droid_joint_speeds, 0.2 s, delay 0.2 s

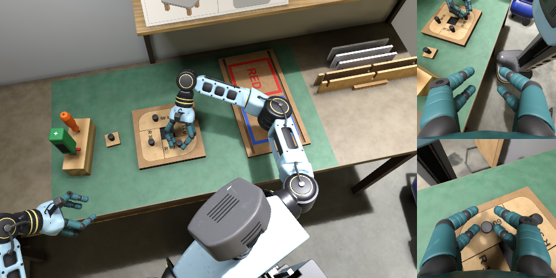R joints 81 32 -73 74 127 -98 4, 455 -63 854, -50 54 -68, 72 69 2, 25, tips 19 -21 131, 19 20 131, -19 21 131, -19 -21 131. L joints 91 86 -64 106 -44 98 -150, 372 288 971, -3 -65 -76, -100 6 -1, 40, tips 19 28 131, 19 -28 131, -19 -28 131, -19 28 131. Torso joints 503. Base. Camera 1 115 1884, 36 -24 -90, -57 -82 0

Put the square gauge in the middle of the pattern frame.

[0.03, 0.01, 0.02, 0.03, 0.02, -0.02, 0.05, 0.67, 0.000, -0.021, 0.001, 0.000, 0.021, 0.000, 0.000, 0.024, 0.000, 0.000, -0.025, 0.000, 0.00, 0.00, 0.00, 0.00, 0.00, 0.00, 0.00, 0.64, 0.000, 0.000, 0.000, 0.000, 0.000, 0.000, 0.000, 0.000, 0.000, 0.000, 0.000, 0.000, 0.000, 0.000, 0.000, 0.00]
